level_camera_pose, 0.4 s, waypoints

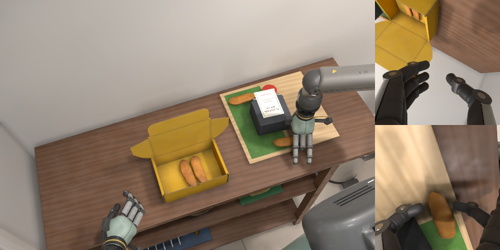R 323 1213 652, 0 100 -10, 0 -10 -100, 49, tips 0 -33 129, 23 103 129, 0 33 132, -23 101 131. L -242 1017 353, -3 50 87, -85 44 -28, 31, tips 0 25 145, 23 -23 146, 0 -23 146, -23 -23 146. Base. Camera 1226, -5 86 51, 100 6 0
R581803413500600490500490400049t500500500i500500500m500500500r500500500 L439754338497550587415544472031t500500500i500500500m500500500r500500500 B500500500

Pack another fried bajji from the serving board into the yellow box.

R581804413500599489500489401040t500504500m500495499r500502498 L439754338497550586414543472031
